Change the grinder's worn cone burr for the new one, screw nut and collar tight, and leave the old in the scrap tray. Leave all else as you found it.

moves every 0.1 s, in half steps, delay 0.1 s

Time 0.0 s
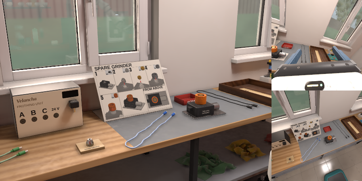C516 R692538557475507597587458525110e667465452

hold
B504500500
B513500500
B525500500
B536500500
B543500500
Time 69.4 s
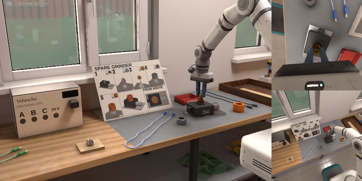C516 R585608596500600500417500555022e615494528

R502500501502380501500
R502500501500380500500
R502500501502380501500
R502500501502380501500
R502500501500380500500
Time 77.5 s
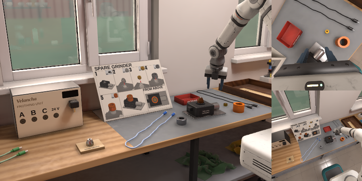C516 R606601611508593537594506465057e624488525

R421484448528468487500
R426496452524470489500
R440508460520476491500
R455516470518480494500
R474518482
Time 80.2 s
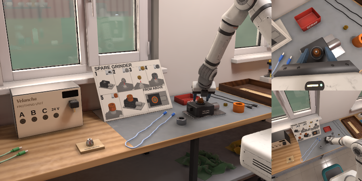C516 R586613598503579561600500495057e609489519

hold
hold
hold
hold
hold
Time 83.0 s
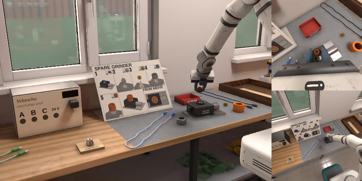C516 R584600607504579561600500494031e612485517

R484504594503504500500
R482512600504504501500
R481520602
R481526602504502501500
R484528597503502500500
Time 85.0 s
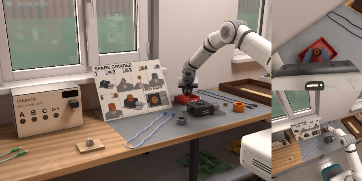C516 R578621653508576564599500487031e605522545

R502542501
R501526498
R500514500
R500506500
hold
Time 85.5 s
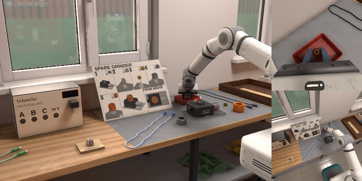C516 R578629654508576564599500487031e604529548

hold
R501502498500500500520
hold
hold
hold
hold
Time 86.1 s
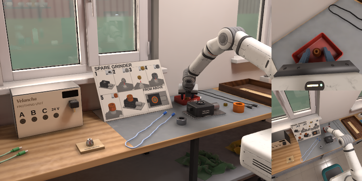C516 R578629654508576564599500487051e604529548

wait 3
R500492500
R500482500
R500464500
R500448497
R499434494
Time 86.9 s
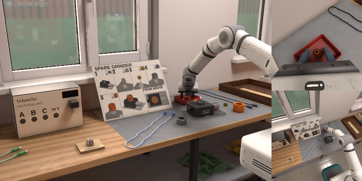C516 R578625654508576564599500487051e605525547

R498428486500500500506
R495426468500498500500
R492430445500496500500
R490434423498494499500
R486438408498494499500
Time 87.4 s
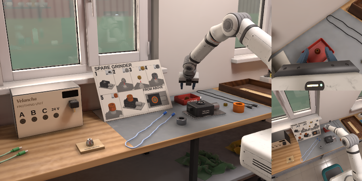C516 R577609648507576565599500488057e606512540

R486438402500492500500
R483442400499492502500
R474452401497490500500
R460466402498488499500
R444482407498484499500
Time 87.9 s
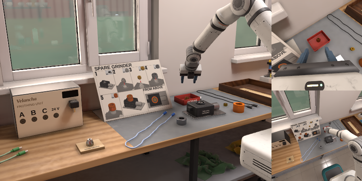C516 R572593621502576564600500497057e608490520

R431494410500482500500
R421502412500482500500
R417506411500480500500
R417508411497480500500
R417508411497478500500
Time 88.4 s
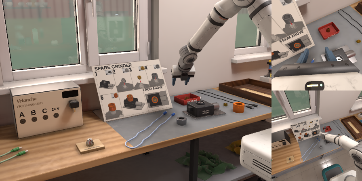C516 R556592601494576565599500510057e603485510

R416508413499478502500
R417506411500478500500
R419506413500478500500
R419506413500478500500
R417508411499478502500
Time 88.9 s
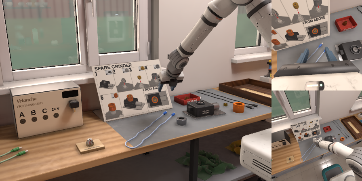C516 R535594579482576562596500529057e596484501

R417508411497478500500
R416508413498478499500
R416510416500478500500
R414514419500480500500
R411518422499480502500
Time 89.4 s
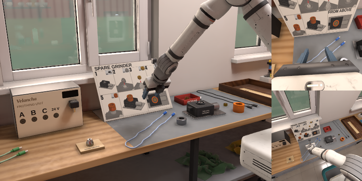C516 R512597555470577557588499548057e586486491

R407522424499480502500
R406524426499480502500
R407524427500480500500
R407524427500482500500
R407524427500482500500
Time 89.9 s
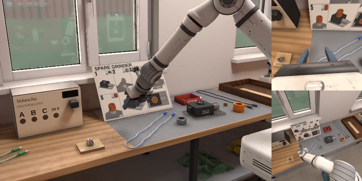C516 R488602537461577550579500562057e574495485

R407524427500482500500
R406524428499484502500
R406524428499484502500
R409524428499484502500
R415526433500486500500
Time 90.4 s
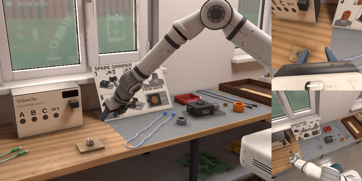C516 R467608520455577545570500571057e564504479

R429530444500490500500
R448532459500492500500
R469528475499494502500
R486522489
R495512496
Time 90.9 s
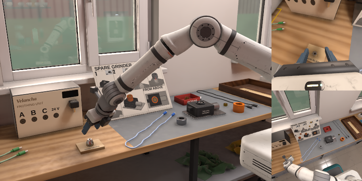C516 R451615508452577541564500577057e555517474

R500506500
R500500500
hold
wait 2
R500502497
R498506496
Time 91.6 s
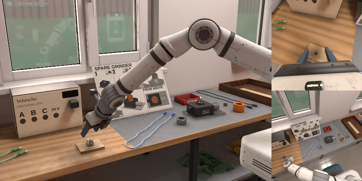C516 R451617507451577540564500577057e555518474

R498514493502498501500
R498520493
R499528494
R500532497
R501532498
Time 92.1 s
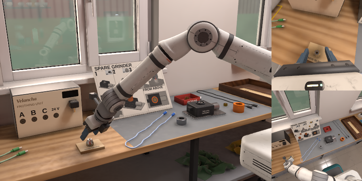C516 R450622506450577540563500578057e553522473

R500526500
R500518500
R500512500
hold
hold
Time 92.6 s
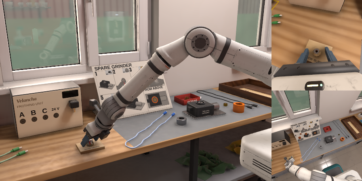C516 R450627506450577540563500578057e552524473

hold
R500500500500500500463
hold
hold
hold
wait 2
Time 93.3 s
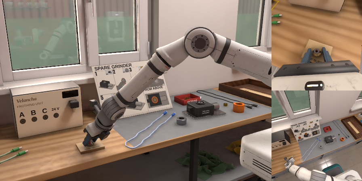C516 R450627506450577540563500578032e552525473

hold
hold
R500496500
R500492500
R500482500
R500470500
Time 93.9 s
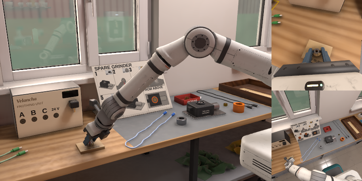C516 R450627506450577540563500578031e552524473

R500462500
R500462500
R500468500
R500476500
R501486498
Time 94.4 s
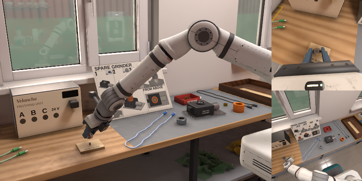C516 R450618506450577540563500578031e554519473

hold
hold
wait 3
R502492501
R505484504
R518476512500502500500
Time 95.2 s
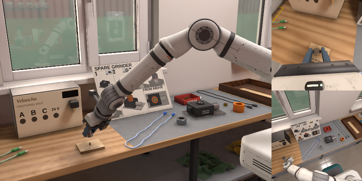C516 R450617506450577540563500578031e555518473

R537474521500504500500
R558474536500508500500
R578476546500510500500
R593480556498512499500
R598484560500514497500
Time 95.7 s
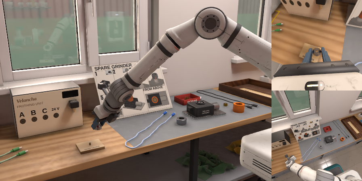C516 R463611514452577543567500574031e563505477

R601486562501516498500
R601488562501516498500
R602486561500516500500
R602486561500516500500
R602486561500518500500
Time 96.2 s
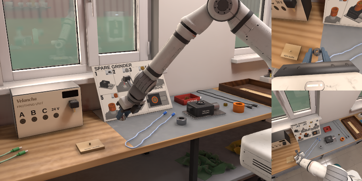C516 R488607529458577548576500565031e575493483

R601488562501518498500
R601488562501518498500
R602488561500520500500
R602486561500520500500
R602486561500520500500
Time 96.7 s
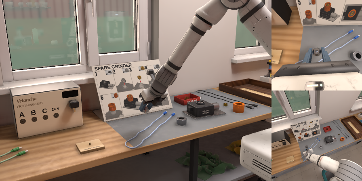C516 R511605543465577554584500554031e585487488

R602486561501522498500
R602486561501524498500
R602486561501524498500
R602486561500524500500
R602486561500524500500
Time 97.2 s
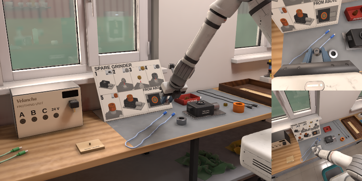C516 R540601560477577560594500535031e599480494

R602488561500524500500
R602488561501524498500
R602490561501524498500
R602492561500526500500
R599496558500526500500
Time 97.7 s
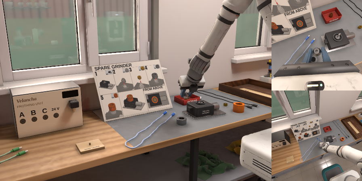C516 R563598573489577563598500518031e607477498

R588502549500522500500
R573508540501518498500
R550512527501512498500
R528512517500508500500
R511506506
